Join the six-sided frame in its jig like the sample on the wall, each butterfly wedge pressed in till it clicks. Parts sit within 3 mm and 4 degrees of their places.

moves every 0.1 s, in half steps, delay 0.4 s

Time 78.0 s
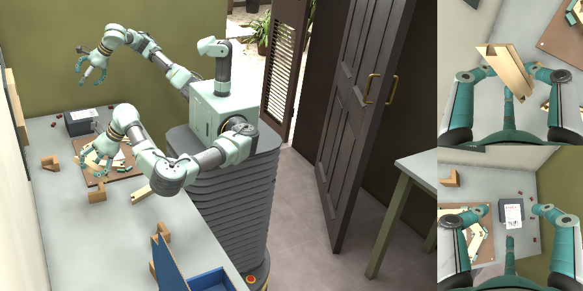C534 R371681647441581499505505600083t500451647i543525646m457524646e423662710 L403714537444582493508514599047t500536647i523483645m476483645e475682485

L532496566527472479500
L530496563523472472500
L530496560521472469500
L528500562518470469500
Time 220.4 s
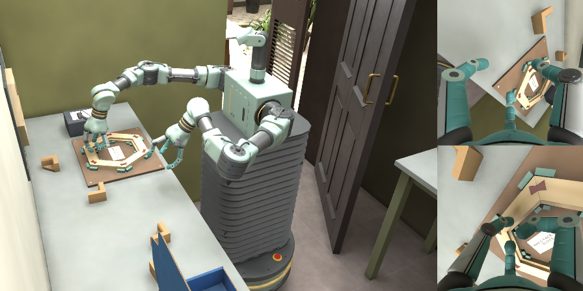C534 R383735597474595484580531552009t500500646i516509608m483510608e434680666 L458721566442581488429443458083t500549646i543475646m457475647e524684512

R495516515
R500520506
R503524500
R504526502
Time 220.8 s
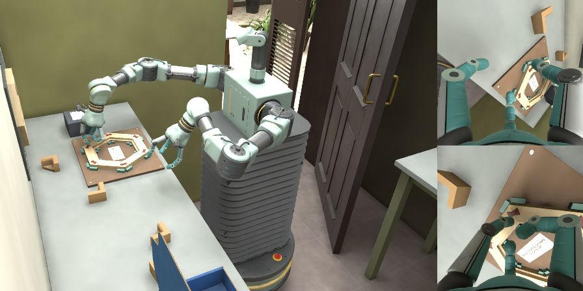C534 R377736609473595486584531545009t500500647i516509608m483510608e433680676 L458721566442581488429443458083t500549646i543475646m457475647e524684512

R504528502
R504536502
R503540503
R503542503
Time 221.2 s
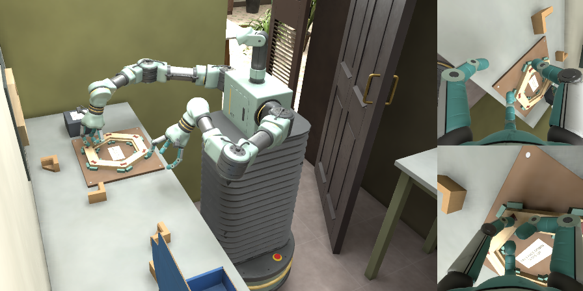C534 R376739610472595486584531544010t500501646i516509608m483510608e432682678 L458721566442581488429443458083t500549646i543475646m457475647e524684512

Rt500499502
R506540503t500499502
Rt500498503
hold
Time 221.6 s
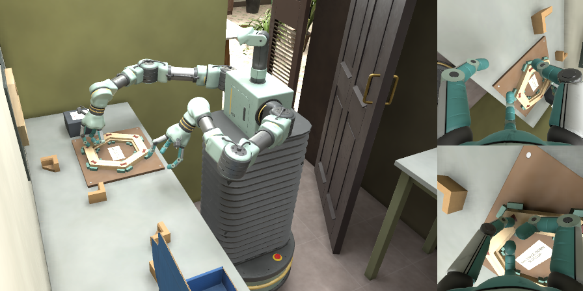C534 R376739610471594485584533544010t500501645i516509608m483510608e432683678 L459721566442580488429443458083t500549646i543475646m457475647e524684512

hold
R506530503t500497503
R506518503t500497504
R506504503t500497504
R506490503t500496504
R507484504
R507480507
R515480519t500500499
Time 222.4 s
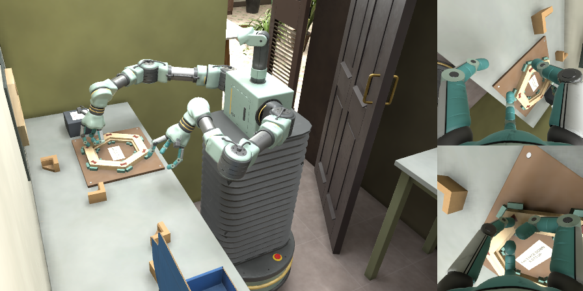C534 R376739610471595485584532544010t500501646i516509608m483510608e432683678 L458721566442580488429443458083t500549646i543475646m457475647e524684512

R525482532500502500500t500502498
R534486548500506500500t500502497
R541490558500508500500
R549494572500510500500
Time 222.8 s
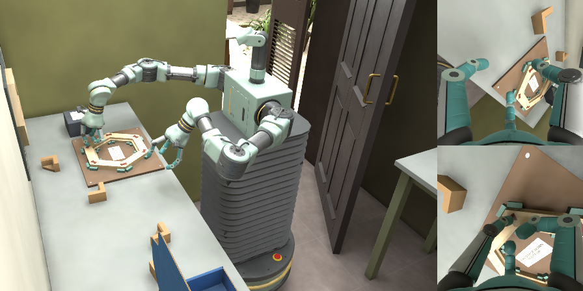C534 R377737611473595486584531544011t500498649i516509608m483510608e432680679 L458721566442581488429443458083t500549646i543475646m457475647e524684512

R557496581500510500500
R557496581500510500500
R552500572500510500500
R537504550
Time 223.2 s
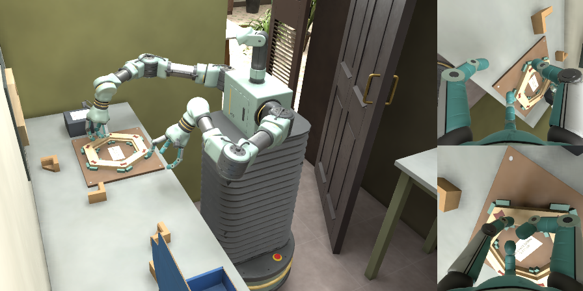C534 R382735619472595487586531541009t500500646i516509608m483510608e432678691 L458721566442581488429443458083t500549646i543475646m457475647e524684512

R523510530
R512516513
R506522506
R504524502
